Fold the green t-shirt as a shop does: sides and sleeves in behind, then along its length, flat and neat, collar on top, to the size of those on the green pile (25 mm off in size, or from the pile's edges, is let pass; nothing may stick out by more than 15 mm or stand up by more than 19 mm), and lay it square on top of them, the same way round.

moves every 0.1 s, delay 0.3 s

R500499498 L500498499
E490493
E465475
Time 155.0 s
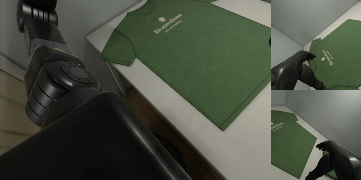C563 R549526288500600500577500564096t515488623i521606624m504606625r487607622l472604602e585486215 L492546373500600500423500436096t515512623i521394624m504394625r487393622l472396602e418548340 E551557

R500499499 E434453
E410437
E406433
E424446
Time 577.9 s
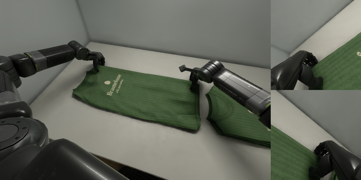C552 R575631366500600502529498596052t514513624i521580625m504580625r487581621l472583609e597570269 L440631405501600502471503404052t515487625i521420625m504420625r487420622l472418610e396560315 E529549

R501503499t501501500i500499500r500495500l500495500 Lt501499500i500501500m500501500r500504500l500504500
Rt501508500i500496500m500498500r500494500l500494500 Lt501492499i500504499m500502499r500506500l500506500
Rt501502500i500498500r500498500l500498500 Lt500498500i500502500m500503500r500502500l500500499
Rt501507500i500497500r500497500l500498500 L500503499t501493500i500503500m500502500r500504500l500503500
Rt502516498i500493500m500496500r500497500l500498500 Lt501484498i500507500m500505500l500503500
Rt501503500i500499500m500499500r500499500l500499500 Lt501497500i500501500m500501500r500501500l500502500
Rt500498500i500501500r500502500l500502500 Lt500501500r500497500l500497500
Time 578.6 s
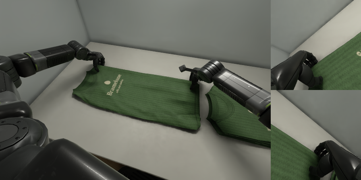C552 R575631366500600502529498596048t514515624i521578625m504579625r487577621l472578609e597570269 L440631404501600502471502404048t515485624i521422625m504422625r487424622l472421609e396560315 E529549

R501503500t500492501 Lt500507501i500496500m500498500l500496500
Rt500497501i500500501r500497500l500497500 L500503499t500499500i500502500m500501500r500504500l500504500
Rt500507500i500494500m500498500r500494500l500495500 Lt501489498i500507499m500504499r500506500l500507500
Rt501517497i500489498m500495499 Lt502479495i500512498m500507498
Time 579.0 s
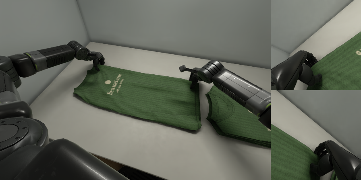C552 R575631366500600502529498596040t515522623i521576625m504577625r487576621l472578609e597570269 L440631404501600503471503404040t515479624i521424625m504424625r487424622l472422609e396560315 E529549

Rt500499501i500498500m500496501r501500500l501500500 L500504498t502476494i499513498m500507499r500503500
Rt501503500i500497500m500498500r500497500l500496500 Lt501485496m500505499r500503500l500503500
Rt501507499i500494500m500497500r500496500l500495500 Lt500498500i500503500m500503500r500504500l500504500
R501504498t502516495i499487497m500494498r500495500l500494500 L501501499t500499501i500504500m500504500r500505500l500505500
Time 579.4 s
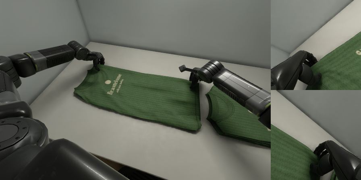C552 R575631366500600502529498596027t515529623i521569624m504574625r487571621l472574609e597570269 L440632404501600503471503404022t516467621i521432624m504428624r487429622l472427609e396560315 E529549

Rt502519494i499488497m500493498r500496500 L500502499t500501501i500502500m500502500r500504500l500504500
R501502499t501511497i500493498m500495499r500496500l500496500 Lt499503502i500501500r500504500l500504500
R501501500t500500501i500498500m500498501r500496500 L500503498t499505502m500501500r500504500l500503500
R501502500t499496502i500499500m500500501l500497500 L500504498t499506503i500499501m500500501
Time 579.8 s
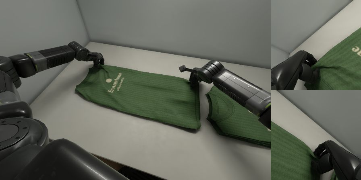C552 R575632366500600503529497596013t516538621i521562624m504569624r487568621l472569609e597571268 L440632404501600503471503404010t516460620i521437624m504433624r487433622l472432609e396560315 E529549

Rt499494503i500500501r500497500l500497500 Lt499508503i500499501
Rt499494503r500497500 Li500499501
R501503498t499493503i500500501l500498500 Lt499508503l500501500
R501504498r500498500l500498500 Lr500501500l500502500
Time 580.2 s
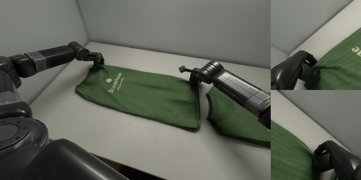C552 R575632367500600503529497596008t517540621i520561624m504566624r487564621l472565609e597571269 L440632405501600503471504404012t516461621i521436625m504433624r487437622l472435609e396560315 E529549

Rt499493502m500500501 Lt499508503
L500504497t499504502i500502499m500502500
Rt499492502i500501500m500499500r500502500l500502500 Lt500500501i500505499m500503500r500501500
Rt499490502i500502500m500498500r500504500l500504500 Lt500499500
Ri500503500r500504500l500505500 Lr501502499l500501500
R500504498t499495502i500498500m500496500r500499500l501500500 Lt500494498i500507498m500504499
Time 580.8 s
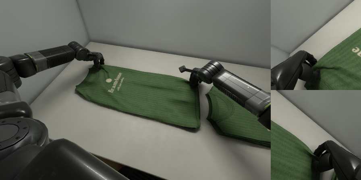C552 R575632367500600503529497596010t516539622i521562625m504567625r487561621l472562609e597571269 L440632405501600503471504404012t516461622i521436625m504434625r487438622l472437609e396560315 E529549

Ri500499500m500499500r500496500l500496500 Lt501486495i500511497m500507498
Rt500506499i500494498m500498499 Lt501485494i500511496r500502500l501501500
R501504498t501515495i500489496m500496498r500497500l500496500 Lt501485494i500511496l501502500
Rt502518493i500488496m500495498 Lt501487495m500505499r500502500
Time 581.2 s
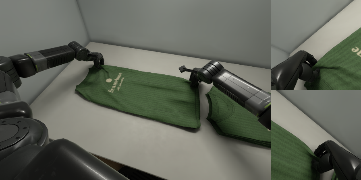C552 R575632367500600503529497596012t516537622i521563625m504564625r487563621l473566609e597571269 L440632404501600503471503404007t516460621i521439625m504436625r488439621l472438609e396560315 E529549

Rt502515494 Li499510497r500502500
Rm500496499r500498500 Lt500489496r500502500l500501500
Rl500499500 L500504499t500491497i499509498m501504499r500502500l500501500
Rt502515494i499488497m500496499r500497500 Lt501486495i500512497m501505498r500502500
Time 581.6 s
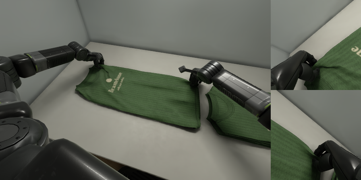C552 R575632366500600503529497596004t516541621i521560624m504561624r487560622l473561609e597571269 L440632404501600503471503404004t517458621i521439625m504439625r488441622l473440609e396560315 E529549

Rm500495499l500499500 Lt501484494i500513496m501506498r500502500l500501500
Rt502516494i499488496l500499500 Lt501483493l500501500
Rt502517493i500487495m501495498r500497499l500498500 Li499514495m500507498r500502499l500502500
Rm501495498 L501504499m500507497r500502499
R502505499l500498500
Rr501497500 Lt501482492r500502500
Rm500495498 L500504499
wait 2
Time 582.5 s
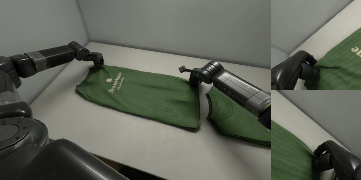C552 R575632367500600503529497596004t516541622i522560625m504560624r487558623l472557609e597571269 L440632405501600503471504404003t517458622i520440625m504440625r487444622l473443609e396560315 E529549

R501502499 L500501499
R501499499 L500498499
R500494499m500495498 L500493499l500501500
R500488499t501518492i498486495 L500488498
R500481498500500499500m500495498 L500481498i500515495
R500477497 L499476498500500500500
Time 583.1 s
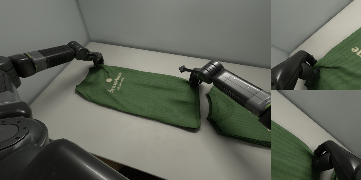C552 R575631366501600502529498596003t516541622i522560625m504559624r488557623l472557609e597570268 L440631404501600503471503404003t517458622i520439625m504440625r487444622l473443609e395559314 E529549

R499475497501500499500r500498499 L499474497501500500500
R499474497502500499500 L499474497502500500500r500501500
R499473497503500499500 L499473498503500499500
R499473496504500499500e508487497 L500472497503500499500
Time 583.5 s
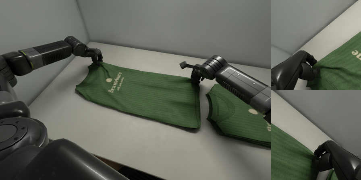C552 R575623365502600503529497596003t516541622i520560625m504559624r488557622l472557609e599567268 L440623403501600503471503404003t517458622i521440626m504440625r487445622l473444609e394557312 E529549

R499472496504500499500 L499471497504500499500
R499471496504500499500 L499470497504500499500
R498470496503500499500 L498470497503500499500
R498470495503500499500 L499470497503500499500
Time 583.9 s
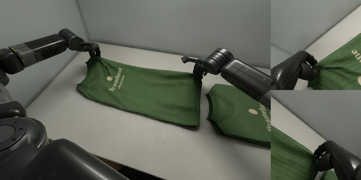C552 R574612365503600508529492595003t516541622i520560625m504559624r487556622l472557609e603562266 L439612403502600508471508405003t517458622i521440626m504440625r487445622l473444609e391554310 E529549

R499469496504500499500 L499469497504500499500
R499470496504500499500m500495498 L499468497504500499500
R499469497503500499500e503484499 L499469497503500499500
R499469497503500499500l500499500e503483499 L499469497503500498500
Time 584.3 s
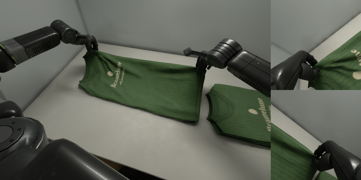C552 R574601364505599513529486595003t516541622i520560625m504559624r487556622l472557609e605558265 L439600403503599513471513405003t517458622i521440626m504440625r487445622l473444609e388551307 E529549

R499469497504500499500 L499469498504500498500
R499470498504500499500 L499469499504500499500
R500468499504500499500 L500468499505500499500
R499469499505500499500 L500469499505500499500
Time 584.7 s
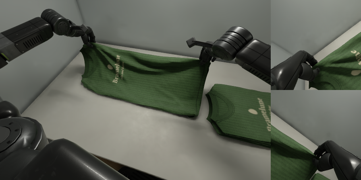C552 R573588363506598518529481594003t516541622i520560625m504559624r487556622l472556609e607552264 L438588402506598517471518406003t517458622i521440626m504440625r487445622l473444609e386549304 E529549

R500468499505500499500 L500468500505500498500
R500469500505500498500t502518492e500485499 L500468501505500498500
R500468501505500498500 L501467501505500499500
R500467501505500499500 L501467501505500499500
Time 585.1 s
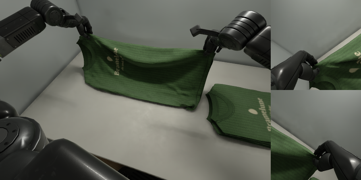C552 R573576363508597524529475592003t516541622i520560625m504559624r487556622l472556609e607547264 L438576403507597524472525407003t517458622i521440626m504440625r487445622l473444609e385548303 E529549

R500468500505500499500 L501467502505500499500
R500468501505500498500r500498499 L501468502505500498500
R500468501505500498500 L501467503505500498500
R501467501505500499500 L501467503505500499500
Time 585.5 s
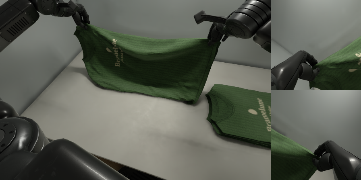C552 R573564365510595530528468591003t516542622i520560626m504559624r487556622l472556609e607542264 L438564404509595530472532409003t517458622i521439626m504440625r487445622l473444609e386547304 E529549

R501468501505500499500e497483500 L501467503505500499500
R501468502505500498500 L501468502505500499500
R501468502505500498500 L501468502505500498500
R501469501505500499500 L501468502505500498500
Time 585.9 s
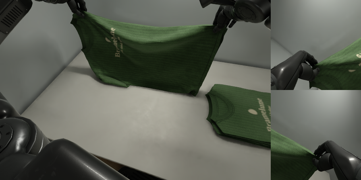C552 R573553366511593536527463589003t516542622i520560626m504559624r487556622l472556609e607538264 L438553406511593536473537411003t517458622i521439626m504440625r487445622l473444609e387547306 E529549

R501469502505500499500 L502469503505500498500
R501469502505500498500 L502469503505500499500e506495508
R501470503506500498500 L502470504505500499500m500507497e506494508
R501470503506500498500 L501469504506500498500
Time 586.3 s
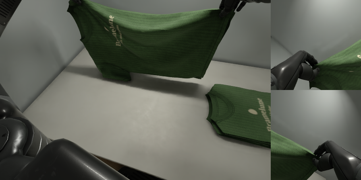C552 R573539368514590542527455586003t516542622i520560626m504559624r487556622l472556609e605531264 L439538408513590543474545414003t517458622i521439626m504440625r487445622l473444609e390546310 E529549

R502470503506500499500 L502469504506500498500
R502469504505500499500 L502468505506500499500t501482492
R502470504505500498500 L502470505505500499500
R501470505506500498500e491486502 L502470505505500498500
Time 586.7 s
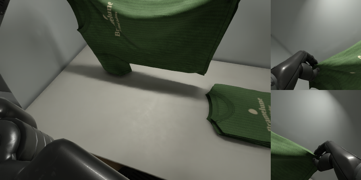C552 R573526370516586549525448582003t516542622i520560626m504559624r487556622l472556609e603527265 L439526411515586549475551418003t517458622i521439626m504441625r487445622l473444609e393544313 E529549

R502474504505500499500 L502474505505500498500
R502478503504500499500 L502477504505499499500
R501484502503500499500 L502483502
R501488501503500499500 L502487501503500499500r500501500
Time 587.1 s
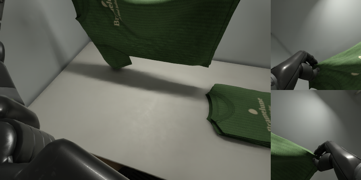C552 R574515373517582555524443578003t516542622i520560626m504559624r487556622l472556609e600522265 L440515413517582554476557421002t517457622i521439626m504441625r487445622l473444609e398541317 E529549

R501493499 L501493500
L500496498
hold
hold
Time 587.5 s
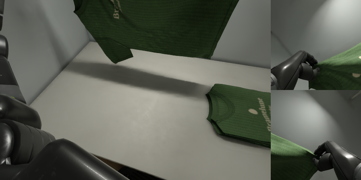C552 R574510374518580557523440576003t516542622i520560626m504559624r487556622l472556609e598520266 L440510415518580557477560423002t517457622i521439626m504441625r487445622l473444609e400540319 E529549

hold
hold
hold
hold
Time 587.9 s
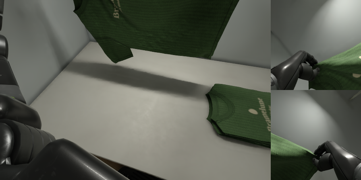C552 R574510374518580557523440576003t516542622i520560626m504559624r487556622l472556609e598520265 L440510415518580558477560424002t517457622i521439626m504441625r487446622l473444609e400540319 E529549

hold
hold
hold
hold
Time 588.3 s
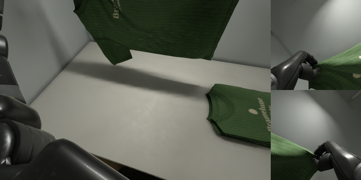C552 R574510374518580557523440576003t516542622i520560626m504559624r487556622l472556609e598520265 L440510415518580557477560424002t517457622i521439626m504441625r487446622l473444609e400540319 E529549

hold
hold
hold
hold
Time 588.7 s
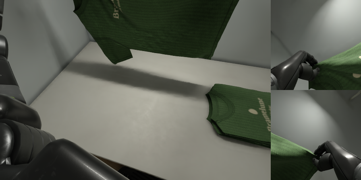C552 R574510374518580557523440576003t516542622i520560626m504559624r487556622l472556609e598520265 L440510415518580557477560424002t517457622i521439626m504441625r487446622l473444609e400540319 E529549

hold
hold
hold
hold
